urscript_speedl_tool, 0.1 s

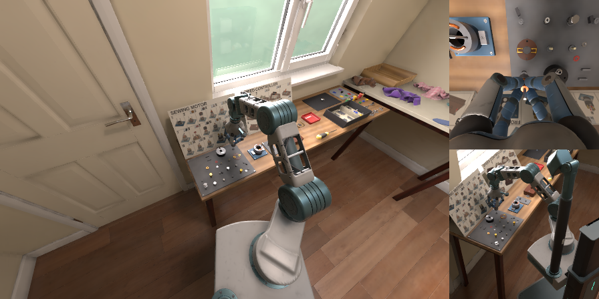R 56 669 627, 0 100 0, -95 0 31, 11, tips 0 -13 157, 14 0 157, 0 16 157, -15 0 157. Base. Head -1 50. Camera 1496, 0 77 64, 100 0 0

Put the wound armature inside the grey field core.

speedl(in_tool([-0.002, 0.001, -0.008, 0.00, 0.00, 0.00]), a=5)
rq_move(255)
set_thumb([0.000, 0.000, 0.000])
set_index([0.000, 0.000, 0.000])
set_middle([0.000, 0.000, 0.000])
set_ring([0.000, 0.000, 0.000])
set_base([0.000, 0.000, 0.00])
set_head([0.00, 0.00])
